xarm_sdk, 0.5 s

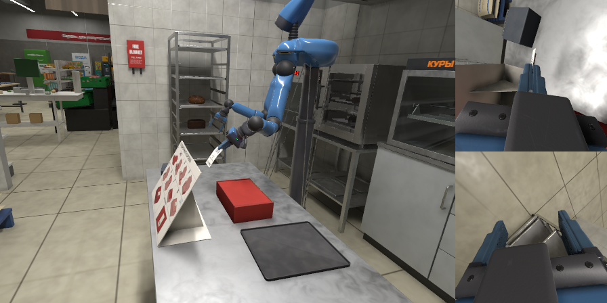R 554 -86 944, 47 1 -88, 88 2 47, 80. L 410 651 1011, 76 -14 -64, -65 -29 -70, 0. Base. Camera 254 1941 1398, 9 -95 -30, -99 -11 4
right.set_servo_cartesian([553.9, -86.4, 944.4, 151.9, -0.1, 91.4])
right.set_gripper_position(727)
left.set_servo_cartesian([410.1, 651.4, 1011.4, -132.1, -18.2, -84.9])
left.set_gripper_position(3)
base.move(0.0, 0.0, 0.0)

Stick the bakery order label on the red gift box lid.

right.set_servo_cartesian([554.1, -87.0, 944.1, 151.9, -0.1, 91.4])
left.set_servo_cartesian([410.7, 650.7, 1011.6, -132.1, -18.2, -84.9])
left.set_gripper_position(0)
base.move(-69.5, 72.0, 0.2)
